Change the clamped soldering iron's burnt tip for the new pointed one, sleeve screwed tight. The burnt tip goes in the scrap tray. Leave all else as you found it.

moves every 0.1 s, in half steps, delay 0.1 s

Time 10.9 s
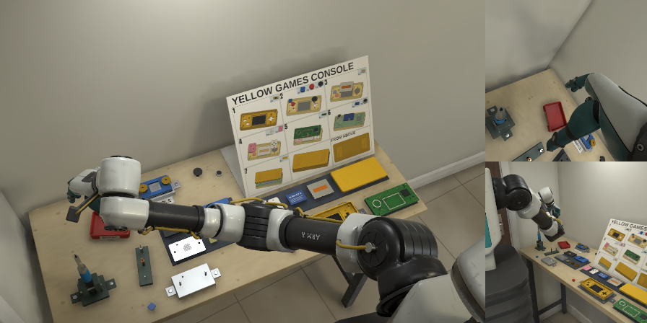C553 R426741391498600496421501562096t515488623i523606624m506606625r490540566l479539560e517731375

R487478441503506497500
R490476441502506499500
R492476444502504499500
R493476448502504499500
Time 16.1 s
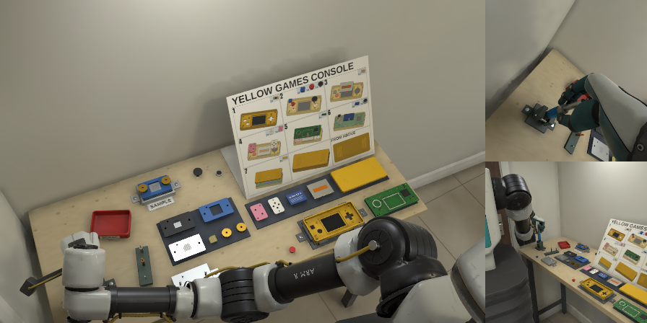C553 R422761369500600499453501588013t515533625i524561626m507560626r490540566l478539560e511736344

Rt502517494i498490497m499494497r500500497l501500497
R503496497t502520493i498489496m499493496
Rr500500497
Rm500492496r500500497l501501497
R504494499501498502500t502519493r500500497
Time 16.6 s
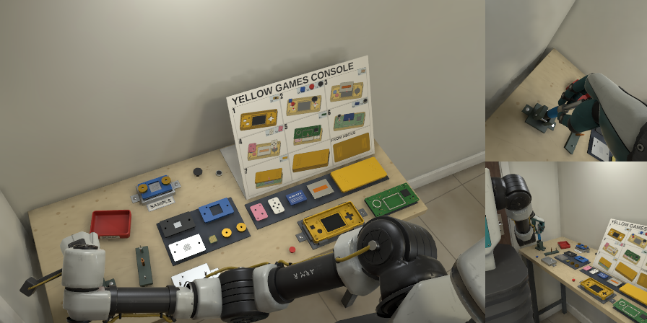C553 R422761369500600499453501588010t515535624i524559625m506560625r490540563l479539557e511736344

R503494500501494502500i498489496r500500497l500500498
R502494499500484500500t503520493r500500497l500500498
R502494499500464500500t503519493l500500498
R503496500500444500500t502518494i498490497m499493497r500501498l500501498
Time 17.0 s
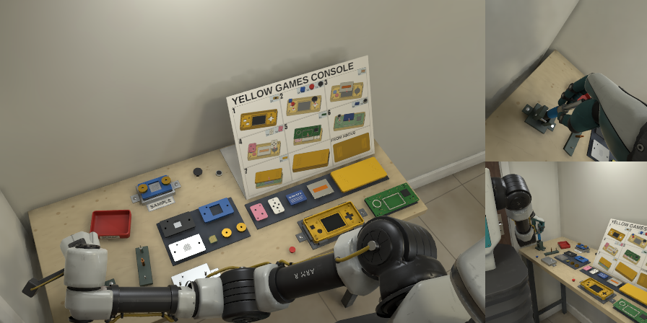C553 R422761369500600500446500584009t515535624i524559625m507559625r491540559l479540553e513738346

R503496500500424500500
R503496500500408500500t501518493r499501499l500501499
R502496499500402500500t499520492i498488496m500493497r499501499l500501499
R502496499498400501500t497522490i497486494m500493496
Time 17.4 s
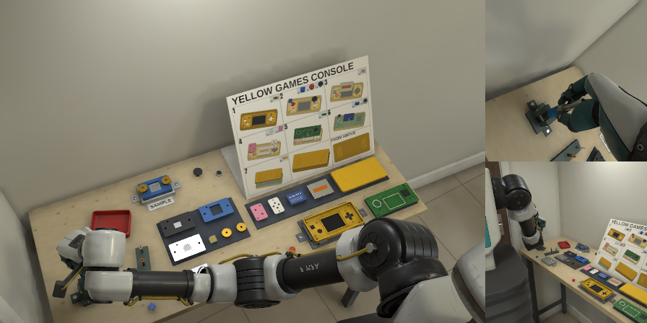C553 R422761369501600500410501544007t520536624i524559626m505557624r490541557l479541552e520741359

R500494497498398501500t494523490i497484494r500501499l500501499
R502494496498400501500t492523490i496484493r500501499
R502494496498400501500t489521491i496483493m501496498
R501492494498400501500t486519492r500501499
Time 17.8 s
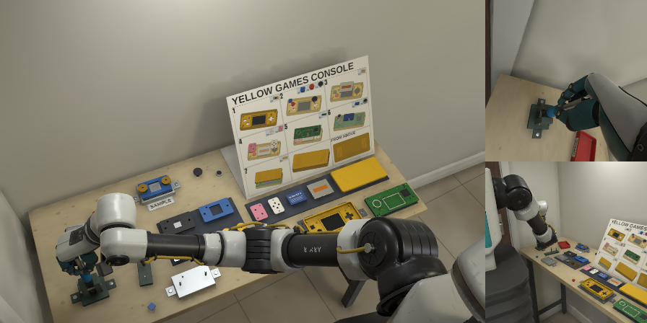C553 R422762370501600501403501476002t526541622i524561626m505553622r490542556l478542551e520735374

R501492494498398501500t483518492i497480492
R503492495498402501500t480517492i497479492m501499500
R503490495498412501500t479517492i497478491m501501501
R505490496500424500500
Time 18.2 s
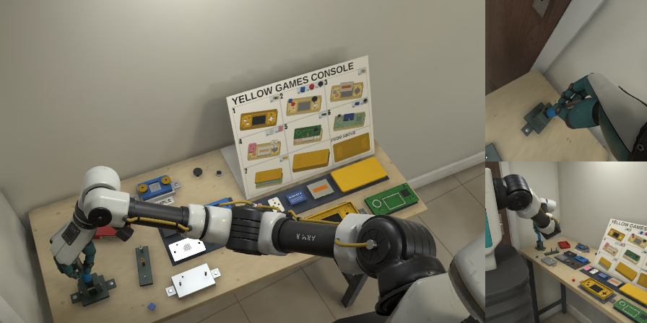C553 R421762370500600500439500421000t530546621i525560626m505548621r490543556l478542551e509724374

R505490496500438500500
R506490495500462500500t479516492i493482493m501502501
Rt489518492i493485495m500498498
hold
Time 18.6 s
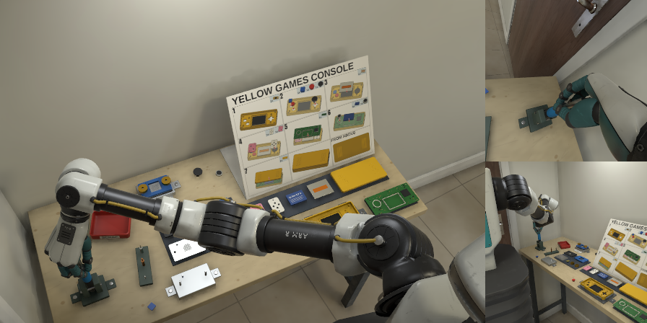C553 R421762370499600500470500405000t530545621i526558626m505548621r490543556l478542551e501715369

hold
R506494498500500500500
hold
hold
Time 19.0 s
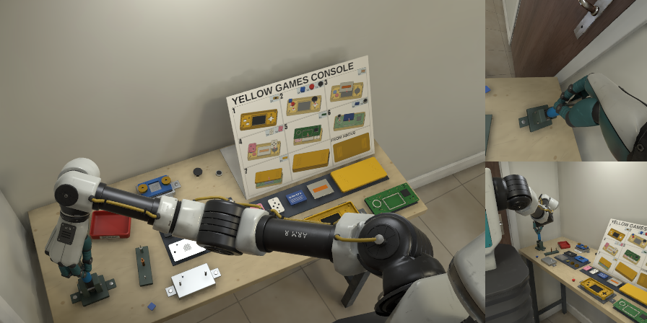C553 R421762370499600499471499404000t530547621i525559627m505549621r490543556l478542551e501714370

R505494496
hold
R506496498500500500500
hold
hold
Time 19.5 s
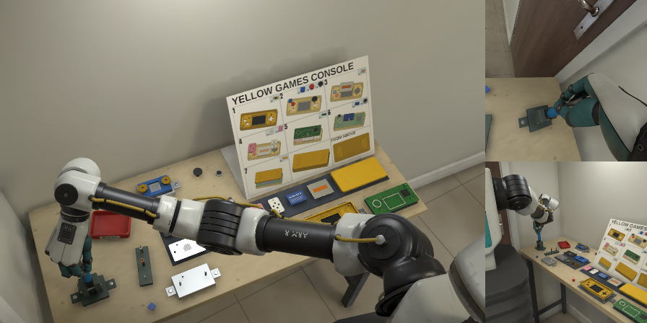C553 R421762370499600499472498404000t530548621i525559627m505549621r490543556l478542551e501714370

hold
Rt494513494i496484494m500498499r500500501l500500501
Rt492500500i497494497m501507502r500499504l501499503
Rt488481503i499508499m501519504r500498508l501497504
Rt486473504i500515499m501523504r500499505l501498507
Rt485472503i500513499m502525504
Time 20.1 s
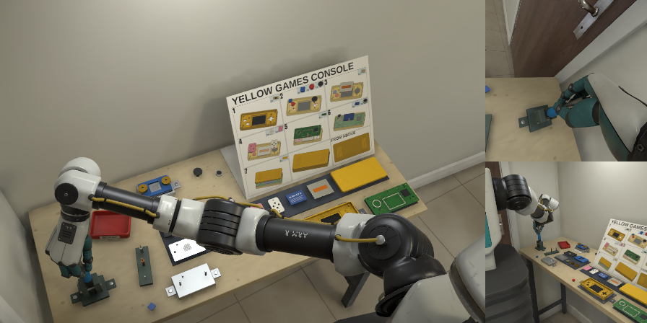C553 R421762371499600499471499404007t525538623i525565626m505555622r490541561l479540554e501714370

Rt493484501i499508500m502517502r500500502l500500503
Rt497495500i499502500m501505501l500500502
Rt500501500m500499500r500500502
Rr500500502
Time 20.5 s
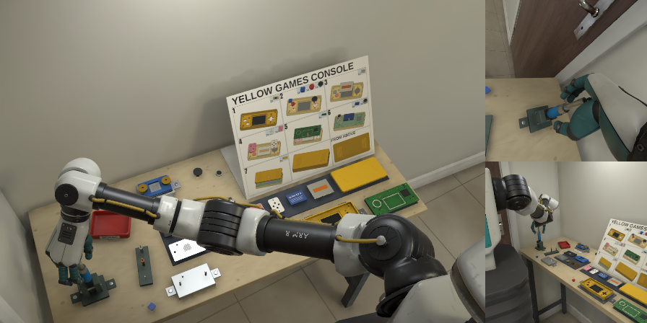C553 R422762370499600499471499404043t514518624i524575626m507576626r490541564l479539559e501714369

Ri500499500
Rr500499501
hold
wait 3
R503496497502502499500
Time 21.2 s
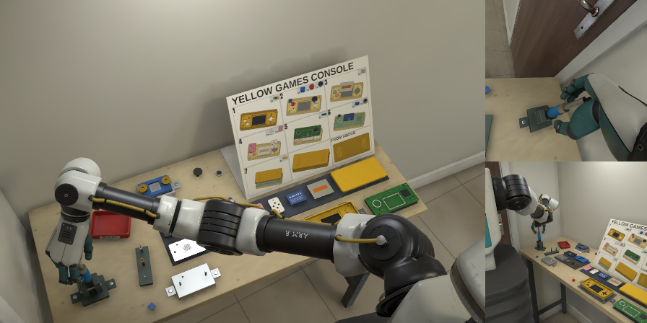C553 R421762370499600499471499404040t515519624i524574626m506574625r490540566l479539560e501714369

hold
hold
hold
R506492495500504500500t500505500i500494500m500495500
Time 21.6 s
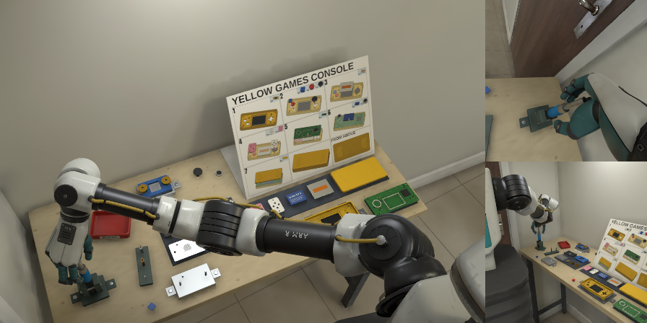C553 R421762370500600500470500404040t515519624i524574626m506574625r490540566l479539560e501714369

R506492495502512499500
R505494496502534499500t500505500i500495500m500495500
R505494496500558500500m500499500
R506496498498572501500t501511498i499494499m500495499r500500499l500500498
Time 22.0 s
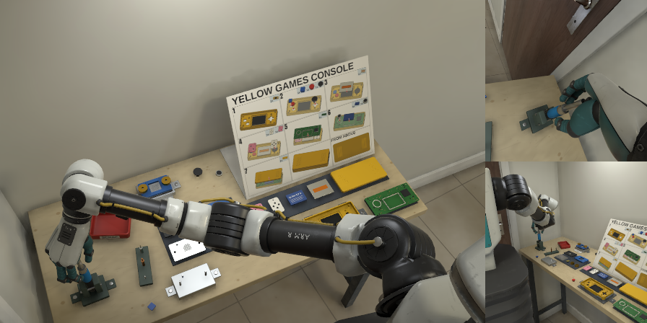C553 R422761370501600500450501413029t515525624i524568626m506569625r490540566l479539560e507722373

R505496496498584501500t500504499i500497499m500498499r499500500l500499500
R503496495500592500500t500499500i500501500m500499500r500500501
R503496495500602500500r500500501l500500501
R502496496500606500500
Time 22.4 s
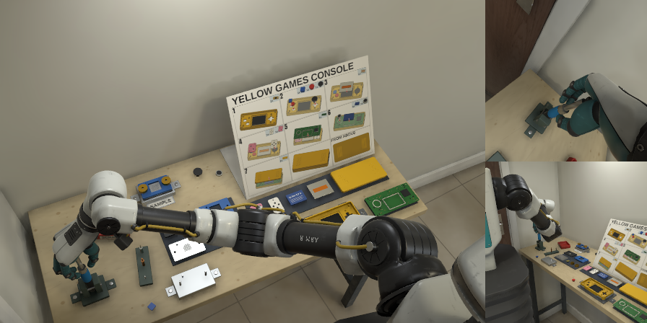C553 R422761369501600500409500459025t515527624i524567625m506567625r490540566l478539560e520734375

R499498496500606500500
R499498496500610500500
R500498497503610500500
R500496497502612499500
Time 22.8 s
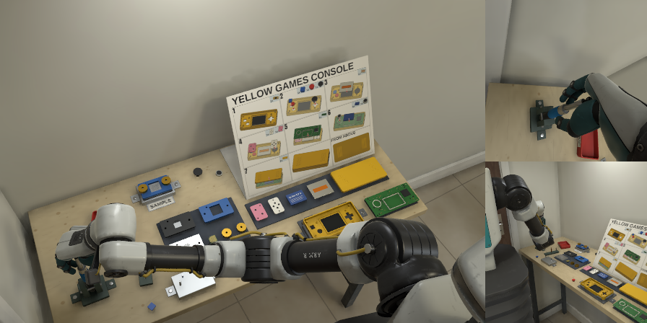C553 R422761369500600499406500533026t515526624i524567625m506567625r490540566l478539560e520741360

R500496497502610499500
R500496497502610499500
R503498497503582497500
R503496497503540497500
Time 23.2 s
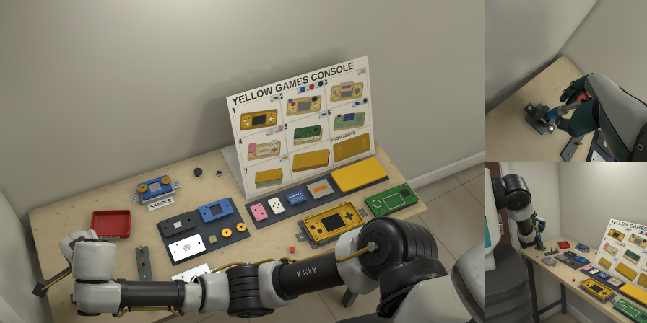C553 R421761369499600499449500586026t515526624i524567625m506567625r490540566l478539560e512737345

hold
hold
hold
R502496496500500500500t500505500i500495500m500496500
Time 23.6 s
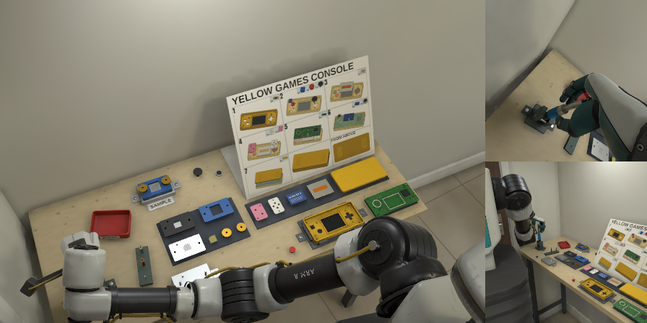C553 R422761369500600500453500588026t515526624i524567625m506567625r490540566l478539560e511736344

hold
Ri500495500m500495500
Rt500504500i500495500m500495500
R503496500i500495500m500495500
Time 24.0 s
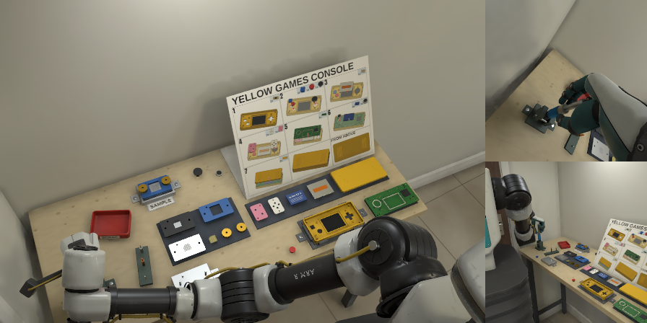C553 R421761369500600500453500588015t515532624i524561626m506562625r490540566l478539560e511736344

Rt500503500i500494500m500499500
Rt500501500i500498500m500499500
Rt501511497i499494498m500495498r500500498l501500499
Rt502519493i498491496m499490496r500500497l501500497
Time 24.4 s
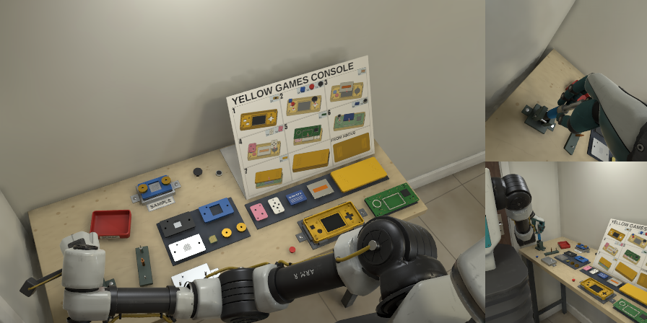C553 R421761369500600500453500588011t516533624i524559626m507560625r490540566l478539559e511736344

Rm499491496r500500497
R503496497500496500500t501518494i498490497m499490496r500500497l501500497
R503496497500482500500i498490497r500500497
R504496499500464500500r500500497l501501498
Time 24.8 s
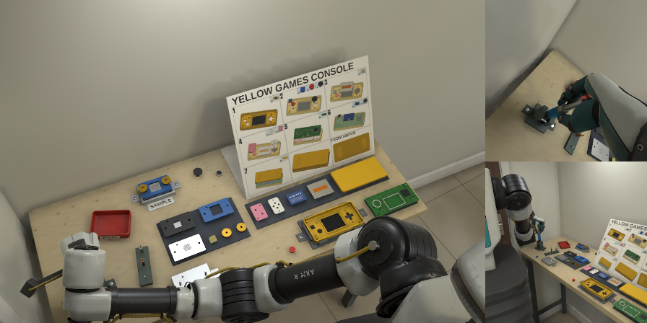C553 R421761369500600500449500586008t516535624i524558626m506559625r490540562l479539556e511737345

R504496499500442500500r500500497l500500498
R504496499500426500500l500500498
R504496499500416500500t501520492i497488495m500490495r500501497l500500498
R504496499500410500500t501523491i497487495m500489495l500501498
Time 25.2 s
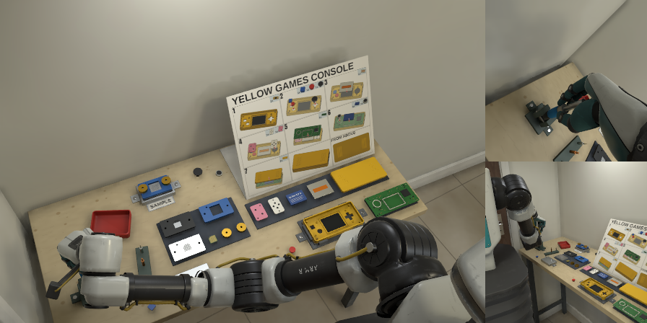C553 R422761369500600500415500553008t516536624i524558626m505558625r490540559l479540553e518741354

R504496499498408501500t501524490i497486494m500488494
R504496499498406501500r499501499l500501499
R504496499498406501500l500501499
R503496497500408500500r500501499
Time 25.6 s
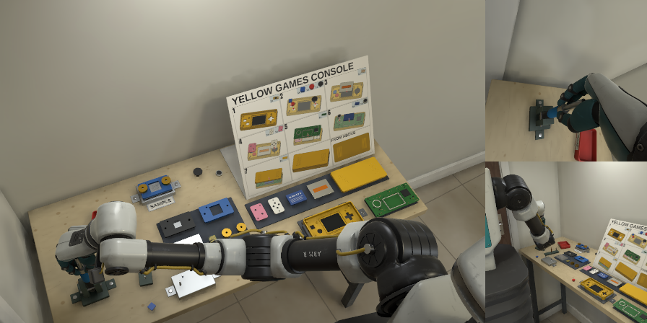C553 R422761369500600501400500491007t516536624i525557625m506558625r490541557l478541552e522738370

R503496497499408498500
R503496497499408498500
R504496499497408500500t501524490r500502499
R504496499498412501500
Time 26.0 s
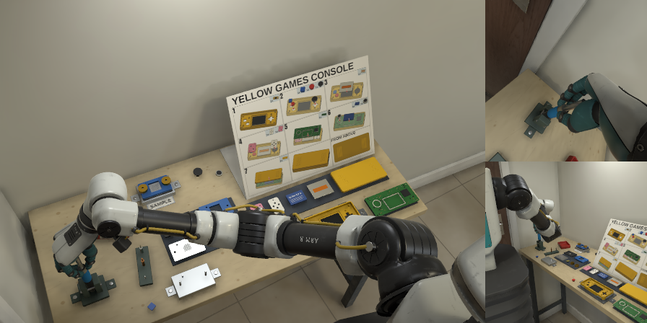C553 R422761369500600501425501434007t516536624i525557625m506558625r490542556l478541551e515729376

R504496499500418500500
R504496499500426500500
R503496497500444500500
R505496496500470500500t500521492i497489496m500489495l500501500
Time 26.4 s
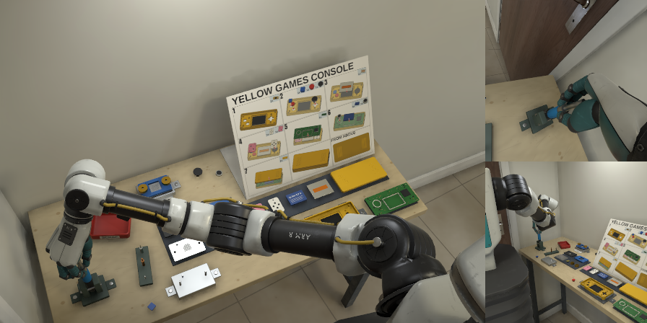C553 R422761370500600500467500406007t516536624i525556625m506558625r490543556l478541551e502716370

Rt500523490i497488495m500488494
R506496498t501524489
hold
Rt501519493i497491497m500490496
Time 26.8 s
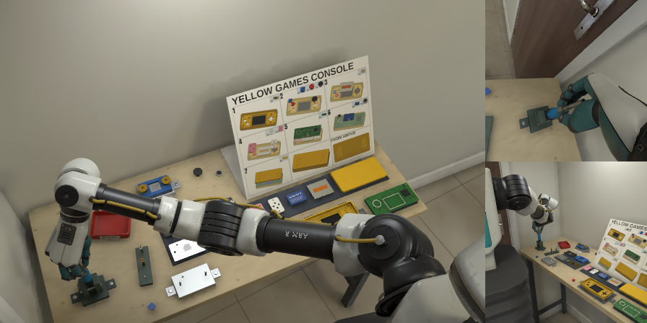C553 R422761370500600500471500404007t515535624i525556625m506559625r490543556l478542551e501715369

R503496497500504500500t500506498i499497499m500497499
R503496497500512500500t500499500i500501500m500501500
R503496500502536499500t500497500i500503500m500503500
R503496500502558499500t500496500i500505500m500505500
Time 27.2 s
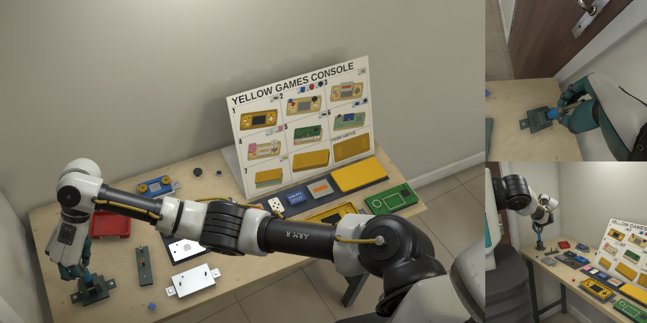C553 R422761370500600500461500408012t515533624i525558625m506560625r490543556l478542551e504718371

R504496499500570500500t500492500i500511500m500509500r500498504l501498503
R503496497500582503500t500494501i500511500l500499503
R503496497501592502500t500497500i499506500m500503500r500498507l500499504
R503494497500600500500i499500500r500499504l500499502
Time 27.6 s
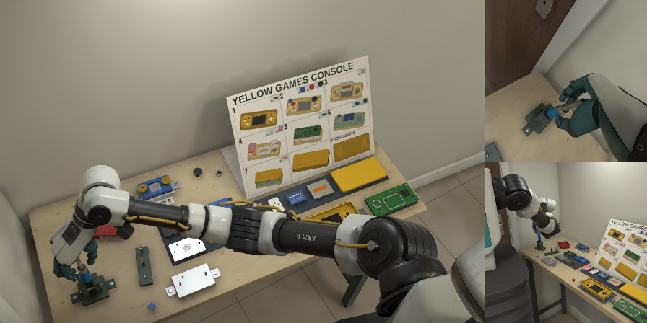C553 R422761370500600501418501443028t515526624i525569625m506569625r490541560l478541554e517731376

R503494495500602500500r500500504l501498504
R502496493500608500500r500500502l501499504
R502496496501610502500r500500502l501499503
R500496497501610502500r500500502l500500502
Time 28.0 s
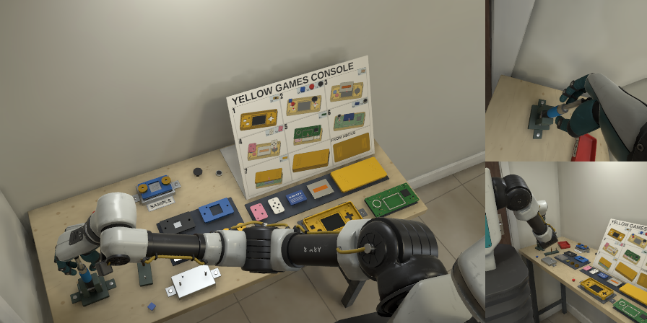C553 R422761369500600499401500512026t515527624i524567625m506568625r490541564l479539559e521740366

R500496497502612499500
R500496497502612499500r500499501
R502496496502612499500
R502496496502584499500
